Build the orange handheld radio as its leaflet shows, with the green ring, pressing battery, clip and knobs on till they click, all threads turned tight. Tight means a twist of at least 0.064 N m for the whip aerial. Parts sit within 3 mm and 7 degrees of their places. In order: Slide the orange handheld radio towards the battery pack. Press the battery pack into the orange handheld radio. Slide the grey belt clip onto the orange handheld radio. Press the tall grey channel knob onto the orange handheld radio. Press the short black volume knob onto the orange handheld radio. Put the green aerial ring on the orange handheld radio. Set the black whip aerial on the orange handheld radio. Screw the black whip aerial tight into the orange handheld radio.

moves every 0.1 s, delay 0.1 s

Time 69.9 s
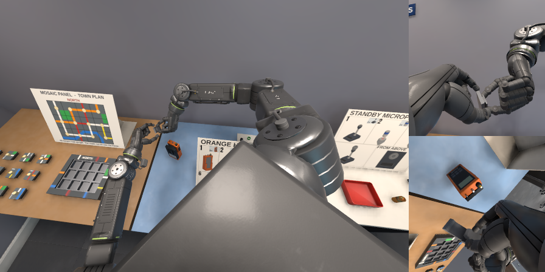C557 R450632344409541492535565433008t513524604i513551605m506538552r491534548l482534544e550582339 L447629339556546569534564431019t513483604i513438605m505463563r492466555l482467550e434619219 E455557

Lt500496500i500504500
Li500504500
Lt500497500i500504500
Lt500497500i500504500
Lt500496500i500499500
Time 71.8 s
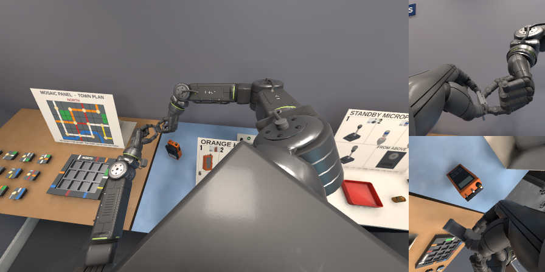C557 R450632344409541492535565433008t513524604i513551605m506538552r491534548l482534544e550582339 L447629339556546569534564431011t513477604i513443605m505463555r492466549l482466544e434619219 E455557

Rt499500500i500499500
Rt500499500i500501500
Rt500498500i500501500
Rt500498500i500502500 Lr499499499
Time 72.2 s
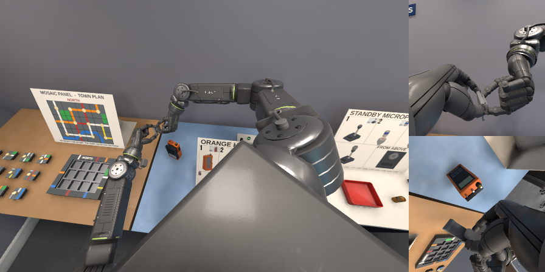C557 R450632344409541492535565433011t513522604i513553606m506538552r491534548l482534544e550582339 L447629339556546569534564431012t513477604i513443605m505462553r492466548l482465543e434619219 E455557

Rt500497500i500502500
Rt500494500i500509499m500499504r500500502l500500501
Rt500496500i500508499r500500503
Ri500505500m500500505l500499504
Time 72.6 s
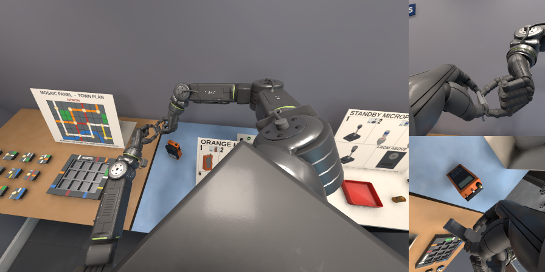C557 R450632344409541492535565433017t513518604i513559605m506537554r492534549l482534544e550582339 L447629339556546569533564431012t513477604i513443605m505462553r491465547l482465543e434619219 E455557

Rm500500505r500500505l500500503
Rm500500505l500500502
Rr500500504l500500501
R505497499m500500502r500500502l500500501
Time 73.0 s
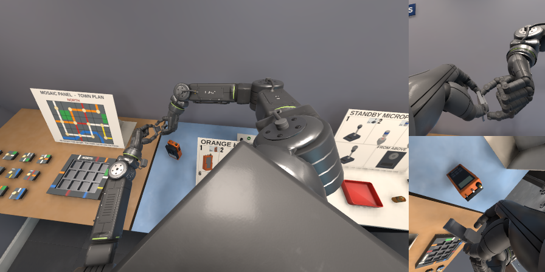C557 R450632344409541492535565433020t513517604i513562606m506537561r492534554l482533547e550582339 L447629339556546569533564431012t513477604i513443605m505462553r491465547l482465543e434619219 E455557

R514493500l500500501
R522490500l501500501
R525488500
R520490500l500500501
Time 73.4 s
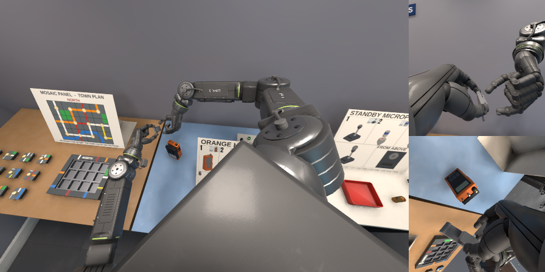C557 R456630344409541492535565433020t513517604i513562606m506537562r492534556l482533549e554580339 L447629339556546569533564431012t513477604i513443605m505462553r491465547l482465543e434619219 E455557

R511494500l500500501
hold
hold
hold
